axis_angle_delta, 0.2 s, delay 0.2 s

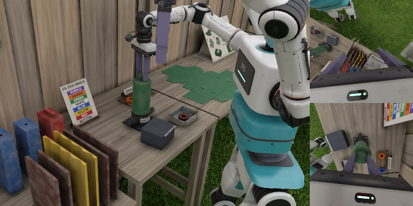R 501 -294 249, 0 0 -100, 59 -81 0, 41. L 448 240 573, 0 0 -100, 0 100 0, 128. Base. Camera 477 962 822, -3 -87 -49, -100 0 6

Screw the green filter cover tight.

right position: -0.1 0.1 0.0; rotation: 0.00 0.00 -1.00 55.0; gripper: 3.1
left position: 0.0 0.0 0.0
base: 0.0 0.0 0.0
